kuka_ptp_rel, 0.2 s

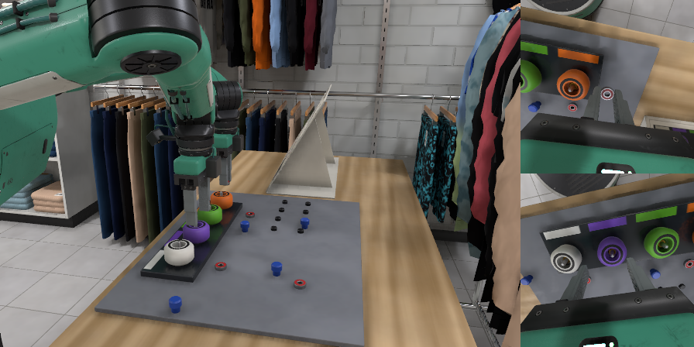R joints 108 22 -115 117 -82 67 -73, 460 -42 91, 0 0 -100, 30 95 0, 63. L joints 98 47 -107 115 -90 78 -130, 519 203 77, 0 0 -100, 30 95 0, 21. Torso joints 553. Base. Camera 503 -834 421, 10 95 -30, 100 -10 1

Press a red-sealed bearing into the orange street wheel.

R: PTP_REL {A1 -0.71, A2 4.53, A3 -1.50, A4 -0.49, A5 -1.29, A6 0.10, A7 -4.68}
L: PTP_REL {A1 0.56, A2 -3.89, A3 1.31, A4 0.51, A5 1.17, A6 0.78, A7 4.24}
L: GRIP(0.0)
